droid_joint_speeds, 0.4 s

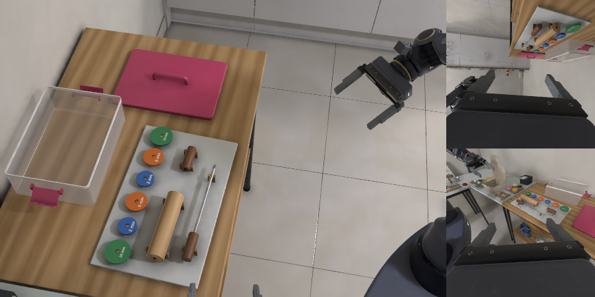R joints 45 10 6 107 49 80 51, 403 -281 277, 38 85 -38, 92 -39 4, 110. L joints 38 2 1 120 55 63 50, 401 257 257, 53 -71 -46, 82 57 7, 110. Torso joints 503. Base. Camera 174 597 1303, 33 -48 -81, -82 -57 0

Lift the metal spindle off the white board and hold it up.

[0.00, 0.01, 0.00, -0.01, 0.00, 0.00, 0.01, 0.00, 0.00, 0.00, 0.00, 0.00, 0.00, 0.00, 0.01, 0.00, 0.000, 0.020, -0.010, 0.039]
